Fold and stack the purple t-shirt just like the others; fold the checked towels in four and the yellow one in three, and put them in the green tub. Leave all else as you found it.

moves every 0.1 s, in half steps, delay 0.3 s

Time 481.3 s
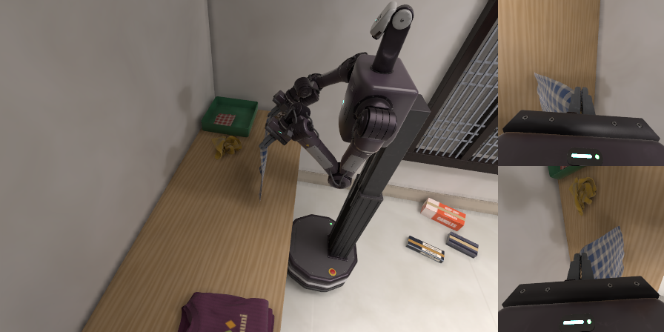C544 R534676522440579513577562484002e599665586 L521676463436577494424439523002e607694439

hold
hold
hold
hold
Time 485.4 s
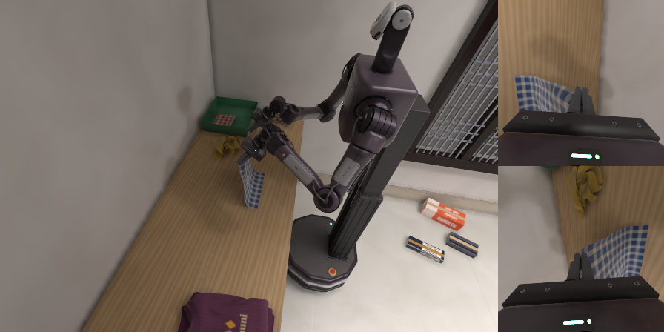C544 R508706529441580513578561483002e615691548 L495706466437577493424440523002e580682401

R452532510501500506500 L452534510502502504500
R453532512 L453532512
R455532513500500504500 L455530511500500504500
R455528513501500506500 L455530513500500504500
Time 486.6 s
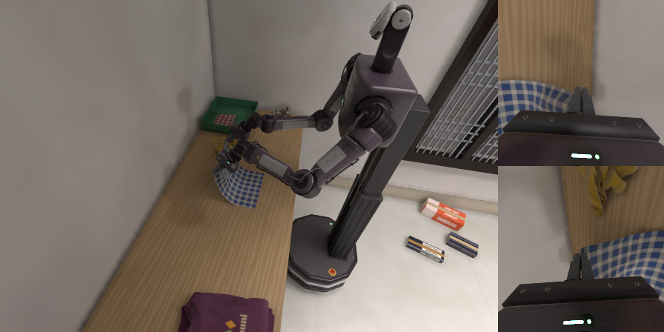C544 R477729535433573514572568485002e603687533 L463729473430571495430432522002e560670409

R459522511501500508500 L463524510501502508500
R463520510501500508500 L465520509501500508500
R469516509501500508500 L468520507501500506500
R475510508 L475514507501502506500
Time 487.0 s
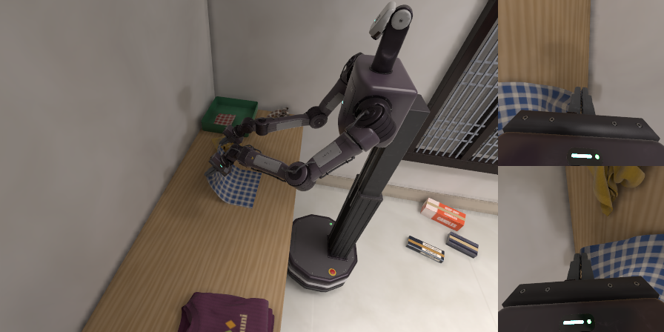C544 R467736537430569515568572486002e594683534 L454735475426568497434429522002e557669418

R483504507500500504500 L486508504
R491500504 L494502502
hold
hold
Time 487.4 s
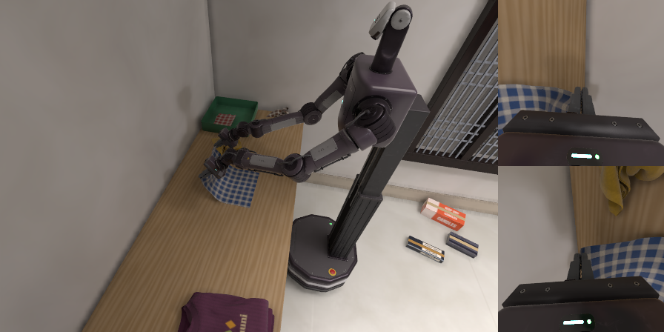C544 R460740538427566515565575487002e588678535 L447740476424564498437426522002e555668426

hold
hold
hold
hold
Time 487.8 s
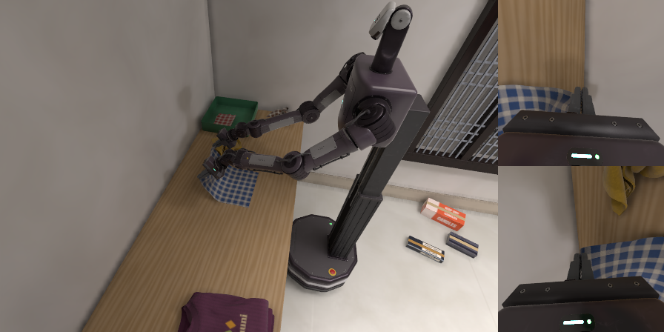C544 R459740539426566515564575487002e587678535 L446740476423564498437425522002e555668427

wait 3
R511496500 L510496498
R519498498499500498500 L516498497499500498500
R533498496499500494500 L528498494498498494500
R545496494498500490500 L540498491498498490500
R554498490497502488500 L550498489499500487500
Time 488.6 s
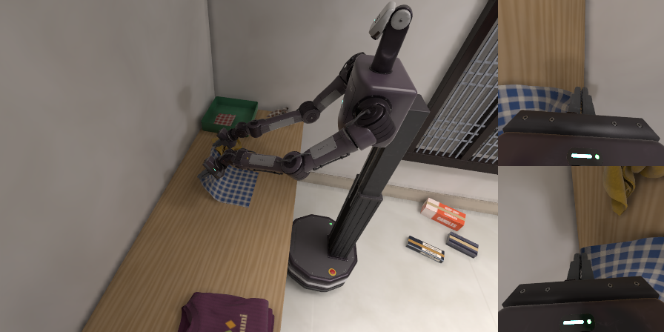C544 R460740538426566515565575486002e589679535 L447740476423564498437426522002e555668426

R558500488497500488500 L554498488497500488500
R558500488499500487500 L554500488497498488500
R555502491499500487500 L552502489497498488500
R551508491e532514493 L548508490
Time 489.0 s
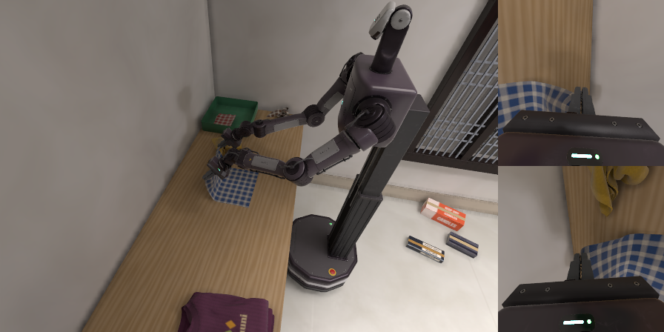C544 R470740536432572514570570485002e598685535 L456740475429570496431431522002e558670417

R547516493 L546516491
R544528492499500503500 L544524490501500502500
R543536493 L543534493
R543542493501500502500 L542542491501500502500
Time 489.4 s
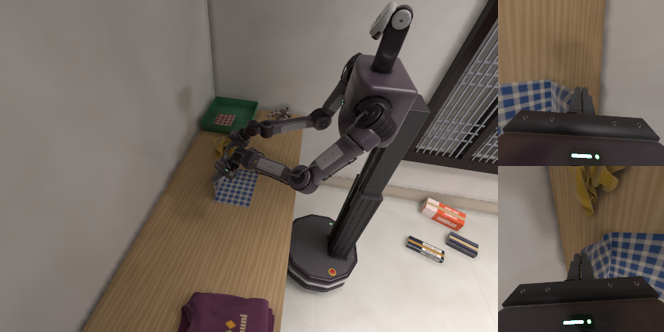C544 R482742534437576513575564484002e607689534 L467742472433574494427436523002e562673411

R541546493501500502500 L542546491
R540548491501500502500 L541548493499502503500
R540546491501502502500 L540546491
R541542493502502504500 L542542491502500504500
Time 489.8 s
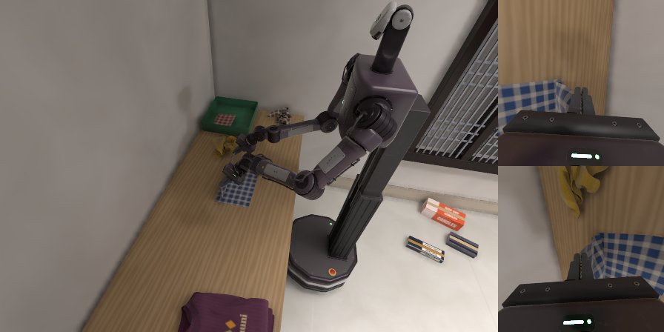C544 R491750532436575513574566485002e615692534 L476750470432574495427435522002e566675408

R543538493502500504500 L543538493502500504500
R544538492 L542536491500500504500
R543536493500500504500 L540536491
R541536493e525502492 L543538493502500504500
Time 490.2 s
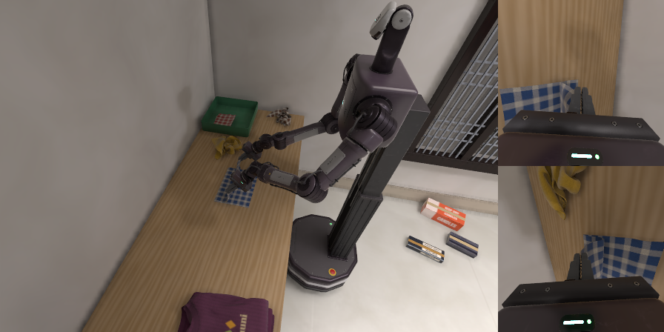C544 R499761530434574514572567485002e622693533 L485761468431572495429433522002e569677406

R541538493502500504500 L541536493502502504500
R540536491502500504500 L540536491500502504500
R540536491500500504500 L540536491500500504500
R536532493500500504500 L536532493
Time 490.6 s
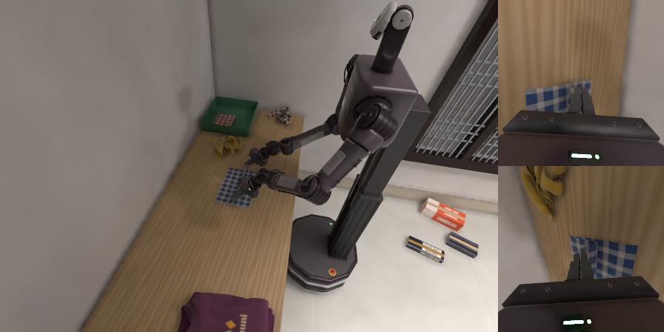C544 R508769528432572514571569485002e628694532 L493769466429570496431431522002e572679406

R533526495 L531526495501500502500
R523518497501500502500 L523518497
R513512499 L514510498499500503500
R506506499
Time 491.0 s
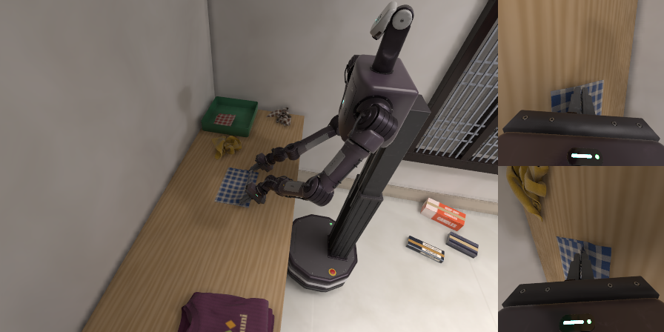C544 R516777526430570515568571485002e632694532 L501777465427568496433430522002e575682408

hold
hold
hold
hold
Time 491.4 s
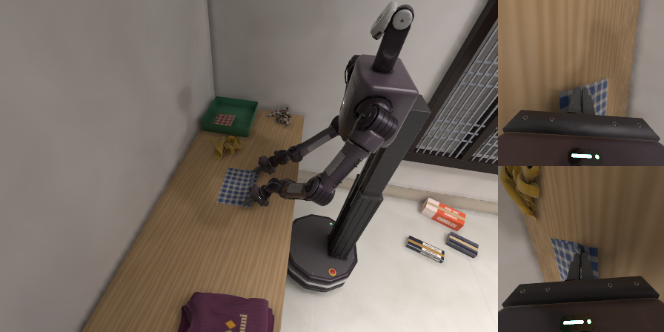C544 R519779526430570515568572485002e633694531 L504779464426567496433429522002e576682409

hold
R502496504
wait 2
R503500501
hold
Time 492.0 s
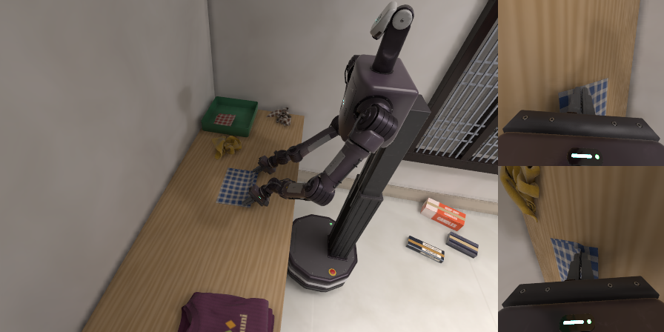C544 R518779526430570515568572485002e633694532 L504779464426568496433429522002e576682409

hold
R503496501501500502513 L503496501500500500513
R503494501501500502522 L503492501500500500522
R503492501500500500500 L502492499
R503492501500500500523 L502492499501500502524
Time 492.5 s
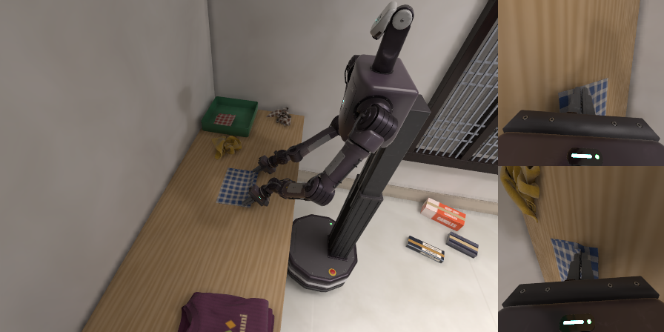C544 R518779526430570515568572485002e633694532 L504779464426568496433429522002e576682409

R502494499 L503492501
R504492498 L504492500500502500510
R504490500 L506490499
R508490503500500500503 L508488499500500500500
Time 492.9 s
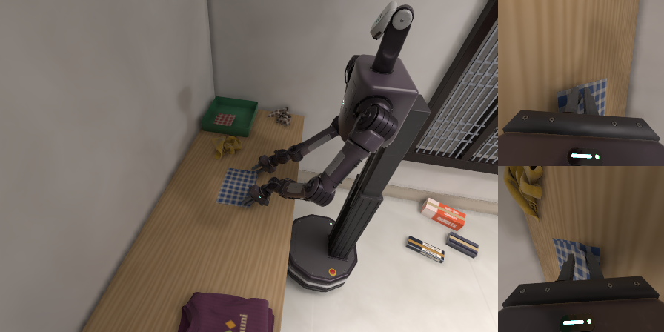C544 R519778526429569515568572486026e634694532 L504778464426567496434428522024e576682408

R512482503 L514482496
R516474502500500500503 L520476491500500500505
R522468499 L525470492e494484472
R525464498498500501503 L523466492500500500503
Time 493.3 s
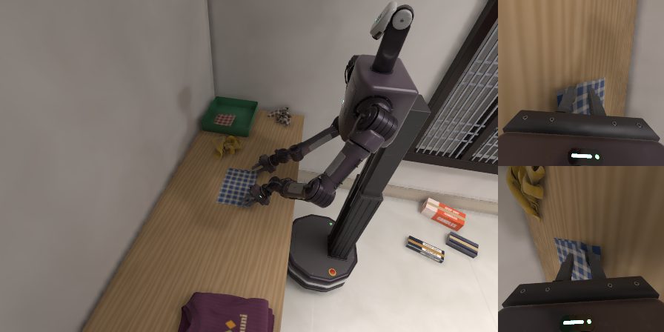C544 R520776526430569515568572486029e637695532 L505776464426567497434429522027e576681405

R527468497495506498500 L513464494497506497500
R527470497491512495503 L506466499494512492504
R529470492486518493500 L503468501493518488500
R531472491482522493503 L503468501489522485503
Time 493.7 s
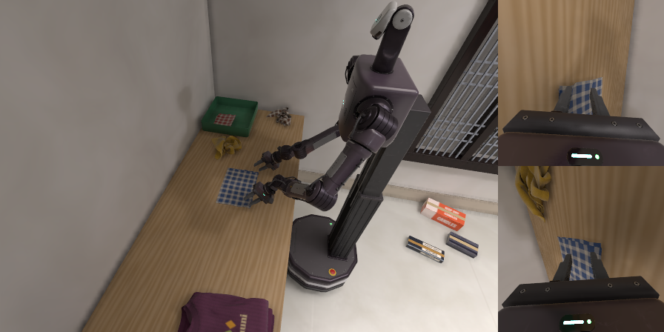C544 R524769526430570515568572484035e644694533 L509769462427568497433429523035e575677398

R531472487481522491500e521492463 L503466501488524483500
R533472486481522491504 L503464503488524483503
R534472483481524491500 L503466503489524485500
R533474481483524490503e509494481 L503466503489524485503
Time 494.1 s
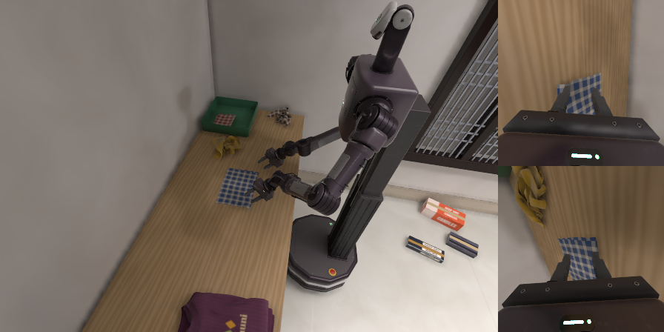C544 R531763524436575516568565467041e650692527 L510762462434575502431438538042e574672389

R532476478483522490500e505498496 L503468503488522483500
R532478478481522491503e503500503 L503472503488522483504
R530480478481522491500e502500504 L505478502488524483500
R529482477481522491504e500502504 L504480500488524483503
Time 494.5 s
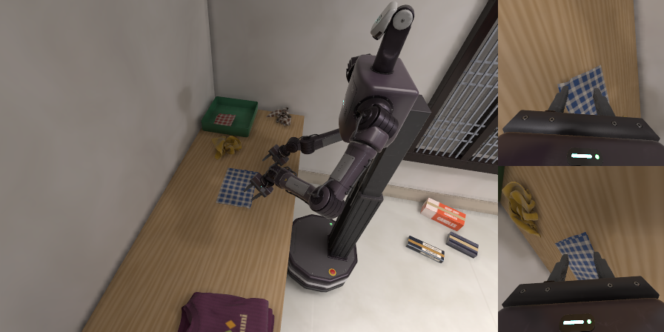C544 R538757520445582515565554446048e653691522 L510754462444583507433450555048e574668385

R528486475482524493500e495502504 L504484500488524483500
R526488475483524492500e494502502 L507490501488524483500
R525490476485522491500e491500493 L508496503489524485500
R522494475485522491504e488502492 L509498505490526487505
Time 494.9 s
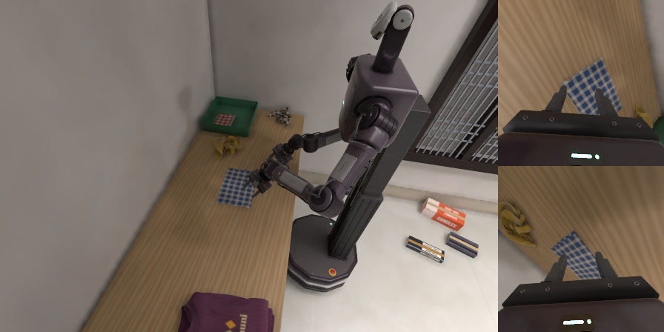C544 R544752514453587511557540428055e654691523 L510750462456590508439464570055e572668386

R520494472488524492500e482504499 L508498509492526486500
R521494469488524492503e477506503 L509498516492526486500
R519494468489524494500e477506501 L511498519493528488500
R517496469491524493500e473506503 L511498521493526488500
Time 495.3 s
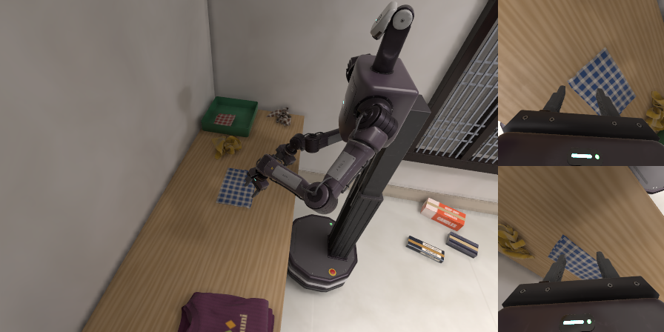C544 R549751508460591509545528415059e652691523 L512749463468594508451476584060e568667390

R511496480494514496500e470510526 L508498514495514493500
Re472512551 L502498506497504499503
Re472510560
Re472508560 L503498503500500500500
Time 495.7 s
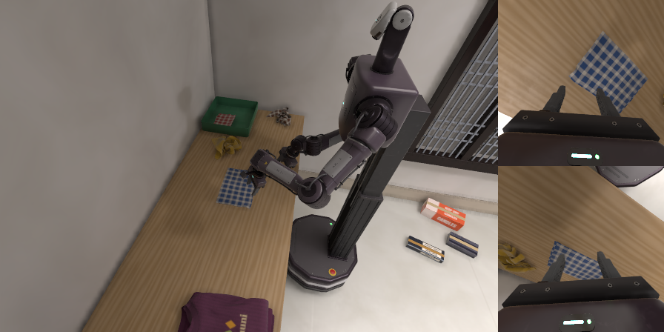C544 R552750501466594508530519407062e647693525 L513749467479597508466484593060e564667396

R503500501497500499503e472504556
R506498489497506497500e474502531 L504498509498508496500
R511496471491516495504e475500493 L509498520494518492503
R512494458489522494500e478502468 L512498528493524488500
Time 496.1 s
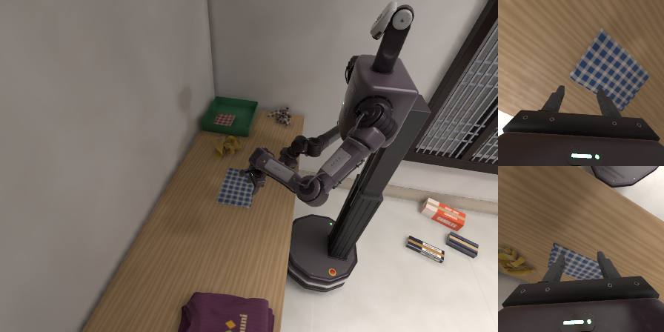C544 R553750501467594508530519406062e641695539 L513749467479597508466485593063e564667396

R513496455488524492500 L513498531493528488500
R514496452488524492500 L515498535493528488500
R512496453489524494504 L516498537491526489504
R511496456491522493500e476496475 L515498535491524489500
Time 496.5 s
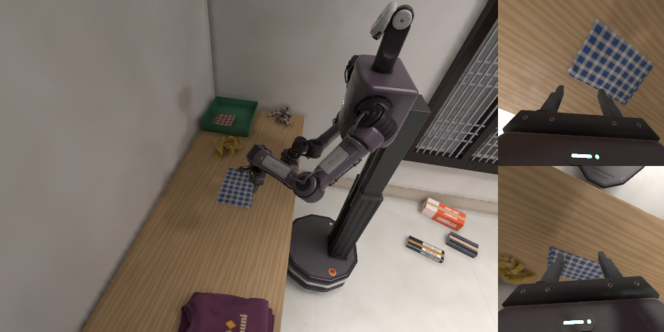C544 R554749494471596506518512402066e636695535 L515749471487599507479491597066e560667404

R509498461491520493500e475498487 L513498531493522490500
R505498472494516496500e483498490 L510498524495516493500e479484537
R505498481495508498500e491498493 L509498516496510495500e481482526
R502498490497504499500e497500497 Le487488516
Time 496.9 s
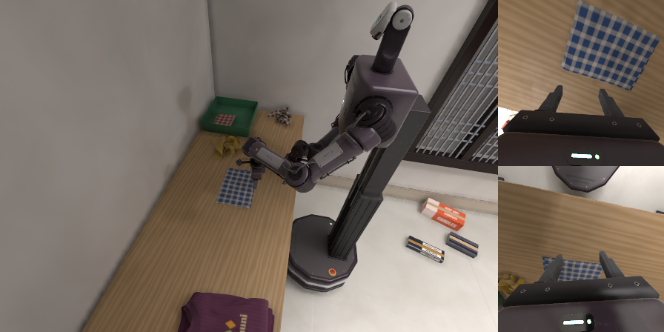C544 R557749484477597503501503400070e632694529 L518749479497600502499498600070e555666415

L503498503499502498500
hold
hold
hold
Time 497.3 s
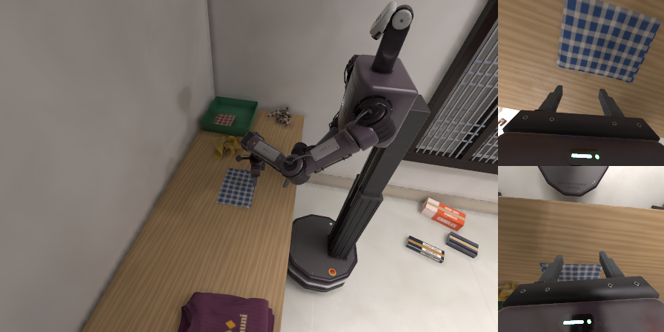C544 R557749480479598501494500400070e630694528 L519749481500600500505500600070e552663418

B503501499
B510502495
B520504489
L496502502 B530506484
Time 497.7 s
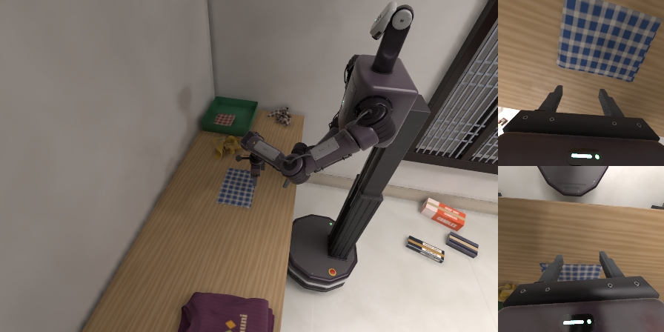C544 R557749480479598501494500400070e630694528 L518749482500600500506500600070e552663419

B538507481
B543508479
B545509478
B545509477
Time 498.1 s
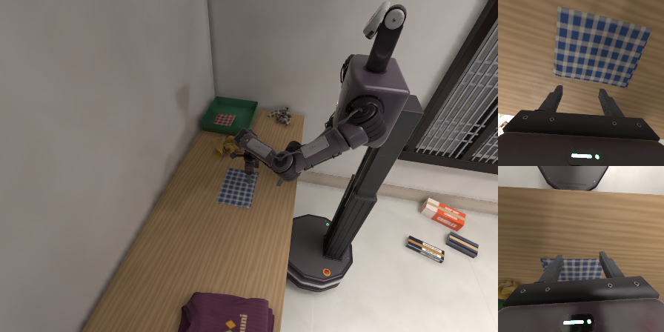C544 R545749484479598502490500401070e620694529 L506749487500600500510500599070e537663423

B542508478
B537507481
B530506484
B522504488
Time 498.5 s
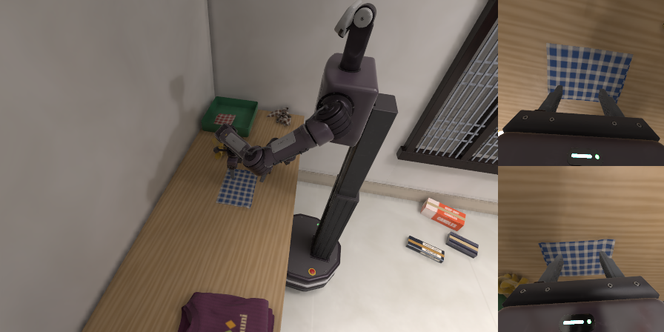C544 R524749491480598504483500401070e603694531 L486749497500600500517500599070e513663431

B512502494
R507496500
hold
hold
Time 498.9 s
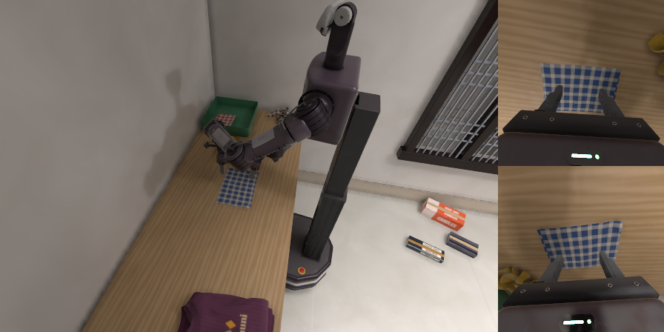C544 R514749495480598504479500402070e595694532 L476749503501600500521500598070e501663435

hold
hold
hold
hold
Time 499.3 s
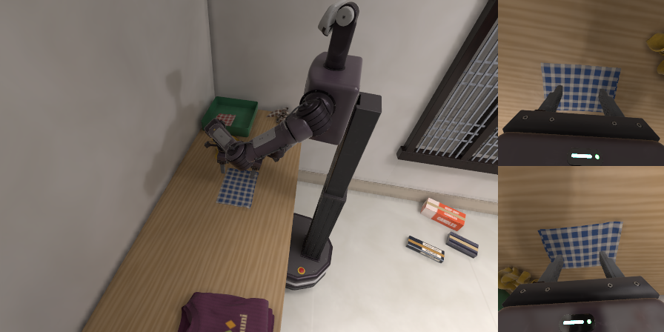C544 R516749495479598505479500402070e595694532 L478749503500600500521500598070e501663435

hold
hold
hold
R503502501 L503502501
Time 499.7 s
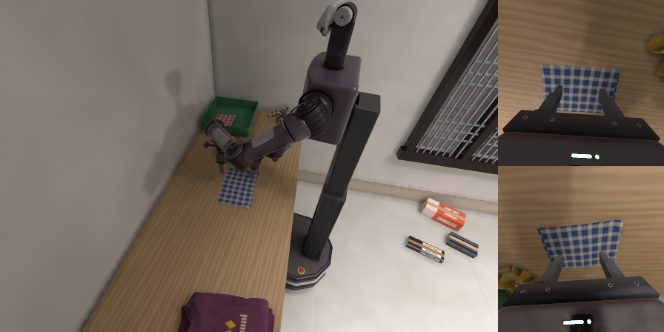C544 R514749495480598505479500402070e595694532 L477749503500600500521500598070e501663435

R501514502e499516498 L501514502e500514504
R501530502e497534499 L501530502e499532503
R501544502e502542496 L503544501e500542504
R503550501e510540489 L503550501e500542504
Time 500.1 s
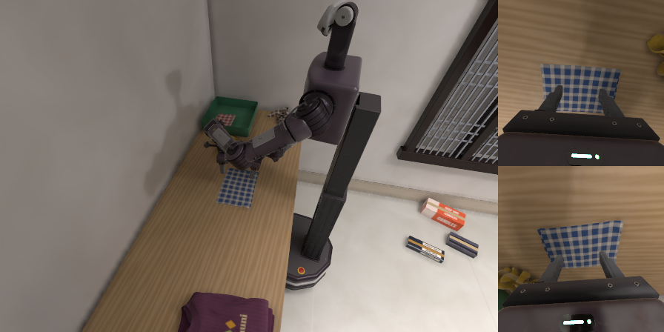C544 R515750495479598505479500402070e595695532 L477750503500600500521500598070e501665436

R503546501e506540491 L503546501e500542504
R503540501e501540497 L502540499e499542503
R502534499e494540501 L503534501e498540501
R502522499e483538511 L503522501e497534499
